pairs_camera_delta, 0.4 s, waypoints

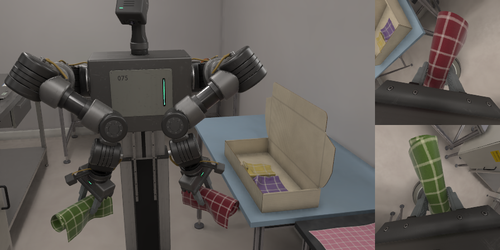R -298 236 1123, -37 77 52, -74 -58 34, 45. L 54 218 1169, 30 73 61, -52 66 -54, 45. Base. Camera 776, -1 -94 -34

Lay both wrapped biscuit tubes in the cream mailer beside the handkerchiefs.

R: position x=+0 y=-1 z=+0 rotation rx=-0.1 ry=+0.0 rz=+0.0 grip=-4 | L: position x=+0 y=-1 z=+0 rotation rx=-0.1 ry=+0.0 rz=+0.0 grip=-5 | base forward=+15 left=+0 turn_left=+0.0
